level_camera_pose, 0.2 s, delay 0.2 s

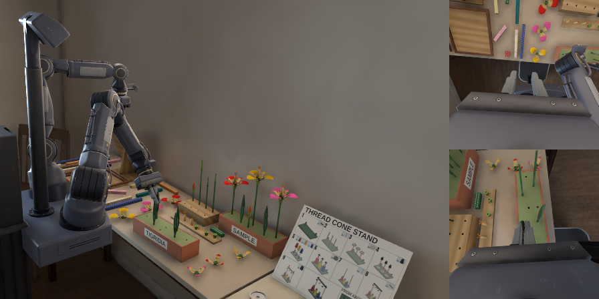R -226 771 1628, 48 75 -46, -69 0 -73, 2. L -440 490 1840, 0 100 0, 69 0 -72, 32. Base. Camera 925, 2 30 95, 100 -8 0
R444693657548575454431500427002 L390622710500600500569500428032 B500500500

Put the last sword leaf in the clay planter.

R444698657547575454431499427016 L390622710499600500569500428032
